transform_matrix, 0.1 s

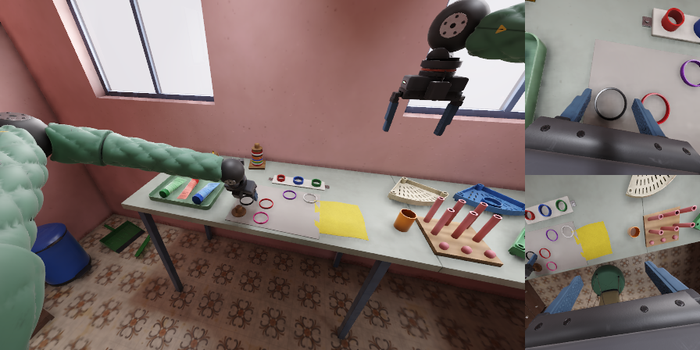R 711 -236 374, 0 0 -100, 0 -100 0, 110. L 740 243 30, 49 -5 -87, -10 -99 0, 73. Base. Camera 149 22 543, 81 21 -55, 25 -97 0
right matrix: 1.000 0.000 -0.003 0.711 0.000 -1.000 -0.001 -0.236 -0.003 0.001 -1.000 0.374; gripper: 0.110
left matrix: 0.865 -0.103 0.491 0.740 -0.091 -0.995 -0.050 0.243 0.494 -0.001 -0.870 0.030; gripper: 0.073
base: 0.000 0.000 0.000

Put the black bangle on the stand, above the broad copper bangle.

right matrix: 1.000 0.000 -0.001 0.711 0.000 -1.000 -0.001 -0.236 -0.001 0.001 -1.000 0.374
left matrix: 0.864 -0.103 0.492 0.739 -0.091 -0.995 -0.050 0.244 0.494 -0.001 -0.869 0.021
